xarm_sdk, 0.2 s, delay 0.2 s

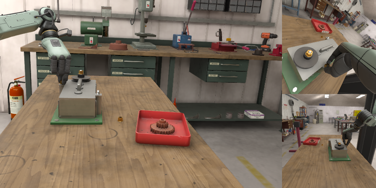R 406 -294 104, 0 -1 -100, -71 -70 0, 2, tips 19 41 148, 21 71 150, 9 54 76, -13 52 68. Base. Camera -639 -775 364, 95 15 -26, 17 -98 6
arm.set_servo_cartesian([406.2, -293.6, 103.6, 179.8, -0.3, -45.5])
arm.set_gripper_position(16)
arm.move_thumb(18.9, 41.3, 148.4)
arm.move_index(21.3, 71.5, 149.6)
arm.move_middle(8.5, 53.7, 76.0)
arm.move_ring(-13.4, 52.1, 67.6)
base.move(0.0, 0.0, 0.0)

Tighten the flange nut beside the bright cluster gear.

arm.set_servo_cartesian([406.4, -294.4, 103.2, 180.0, -0.1, -40.8])
arm.set_gripper_position(7)
arm.move_thumb(19.2, 40.5, 148.4)
arm.move_index(21.2, 71.8, 148.8)
arm.move_middle(8.5, 53.5, 76.2)
arm.move_ring(-13.4, 52.2, 67.7)
base.move(0.2, 0.0, 0.0)
